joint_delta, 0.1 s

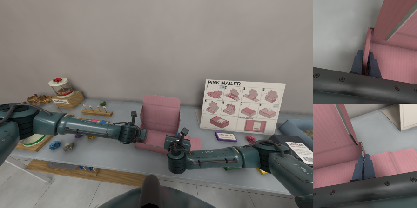R joints 51 32 -94 118 -11 -101 102, 453 -132 47, 84 -25 -48, -28 -96 0, 2. L joints 83 30 -114 111 29 -63 88, 494 73 34, 63 -12 -77, -26 -96 -7, 12. Torso joints 386. Base. Camera 115 -4 527, 79 -3 -61, -4 -100 0

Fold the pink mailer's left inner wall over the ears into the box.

R498498491493484502506498 L499496499495497488503496 B500500500
